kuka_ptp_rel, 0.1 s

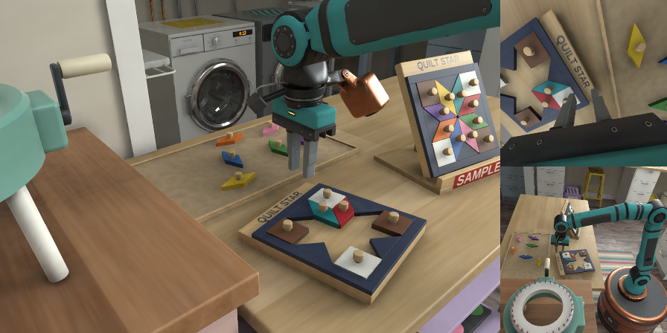R joints -10 7 100 0 72 94, 712 115 80, 0 0 -100, 99 10 0, 29. Base. Camera 185 498 418, 78 -41 -46, -48 -88 -3

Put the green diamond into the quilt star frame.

PTP_REL {A1 0.69, A2 2.09, A3 -2.72, A4 0.29, A5 0.41, A6 -2.22}
